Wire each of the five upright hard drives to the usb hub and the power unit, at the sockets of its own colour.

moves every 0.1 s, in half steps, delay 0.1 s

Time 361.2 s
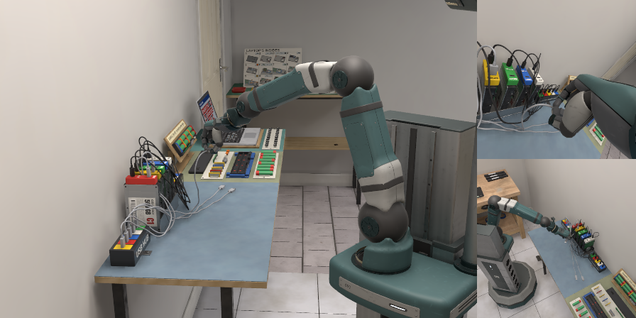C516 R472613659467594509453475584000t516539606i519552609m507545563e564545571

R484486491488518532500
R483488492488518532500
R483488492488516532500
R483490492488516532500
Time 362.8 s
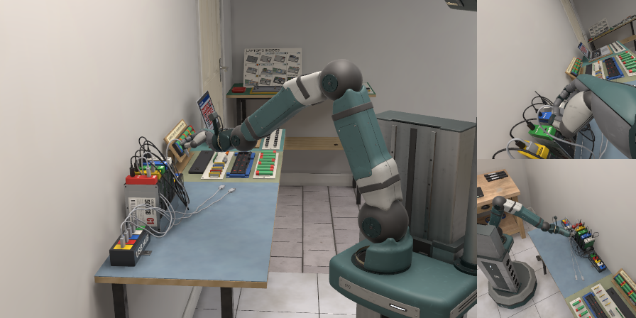C516 R451605655404526505507503600000t516539606i519552609m507545563e558547573

R469504504482504534500
R468506502482502534500
R467506501482500531500
R468508502485500527500
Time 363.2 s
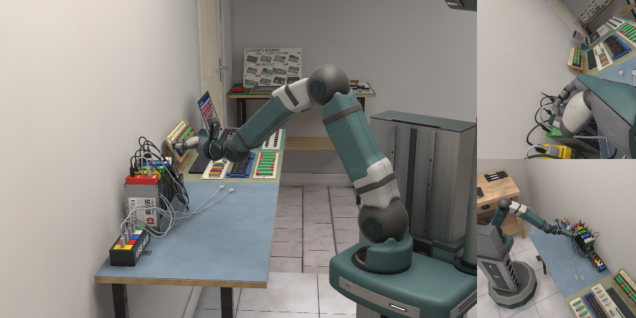C516 R444606656400502505506519598000t516539606i519552609m507545563e551551577

R462510504491498518500
R455510504496496508500
R461508502t502504498i501495497m500499501
R472508502500498500500
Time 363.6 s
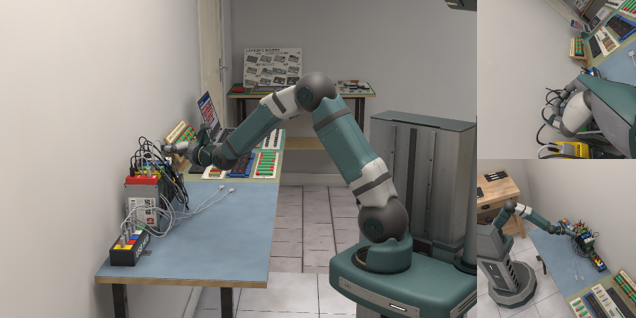C516 R435607656400491504501526597000t516539606i519552609m507545563e544555581

R484506501m500499503
R489504502500500500500
hold
Rt501506497i501494496
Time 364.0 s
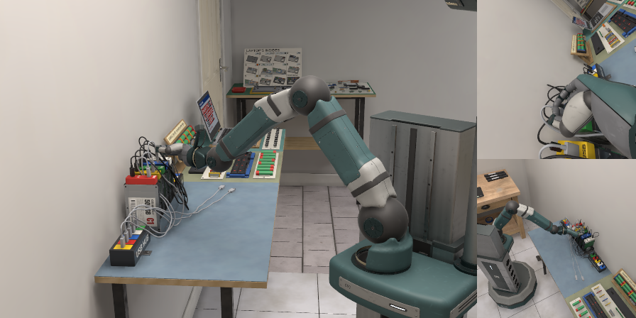C516 R432608657400491503500525597000t517538606i519552609m507544566e541558583

Rt502507497m500500499
Ri502493495m500501498
hold
hold
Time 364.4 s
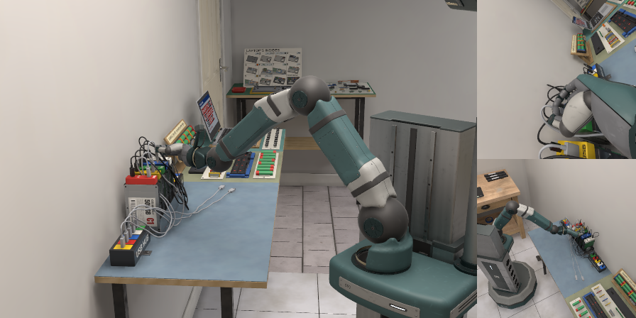C516 R432608657400491503500526597000t517539606i521552609m507545565e541558583

hold
Rt500507496m500500498
R499500498497500499500
R499502498494500499500i498493495
